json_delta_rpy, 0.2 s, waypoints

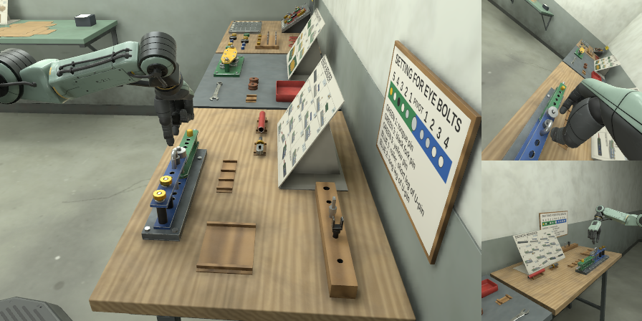R 529 -477 185, -2 -1 -100, 80 60 -2, 20, tips 20 29 149, 20 84 150, 8 53 89, -13 48 79. Base. Camera -20 -1200 626, 64 58 -50, 66 -75 -1

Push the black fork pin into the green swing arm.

{"arm": {"position": {"x": 0.0, "y": -0.2, "z": 2.8}, "rotation": {"roll": 0.1, "pitch": 0.1, "yaw": 0.0}, "grip": 0.17, "thumb": {"thumb_x": 0.0, "thumb_y": 1.0, "thumb_z": 0.0}, "index": {"index_x": 0.0, "index_y": -2.0, "index_z": 0.0}, "middle": {"middle_x": 0.0, "middle_y": 0.0, "middle_z": 0.1}, "ring": {"ring_x": 0.0, "ring_y": 0.3, "ring_z": -0.3}}}
